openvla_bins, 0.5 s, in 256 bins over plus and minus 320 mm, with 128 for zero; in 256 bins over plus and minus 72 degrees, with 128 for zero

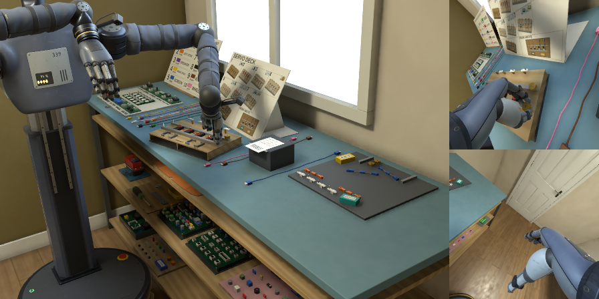R -321 -165 1370, 5 92 40, 53 31 -79, 96, tips 15 -12 123, 21 106 124, 4 106 125, -13 107 122, -28 104 102. L -26 -38 1810, 5 92 39, 1 39 -92, 12, tips 15 -32 124, 24 -59 125, 6 -59 125, -10 -42 56, -22 -41 51. Base. Camera 1544, -5 -92 -40

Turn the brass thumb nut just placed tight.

128 128 128 128 128 128 255 128 128 128 128 128 128 128 128 128 128 128 128 128 128 128 128 128 128 133 220 167 0 128 128 128 128 128 128 128 128 128 128 128 128 128 128 128 128 128 128
